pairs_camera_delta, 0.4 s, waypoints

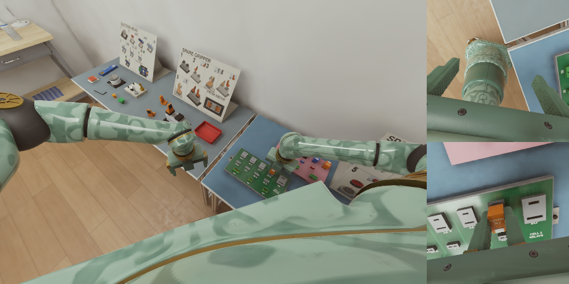R 273 128 697, -1 56 83, 79 51 -34, 20. L -90 101 588, 0 56 83, 95 -25 17, 110. Base. Camera 700, 0 -56 -83

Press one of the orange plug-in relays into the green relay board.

R: position x=+1 y=-1 z=+0 rotation rx=+0.0 ry=+0.4 rz=-0.3 grip=+11 | L: position x=+0 y=+0 z=+0 | base forward=+0 left=+0 turn_left=+0.0
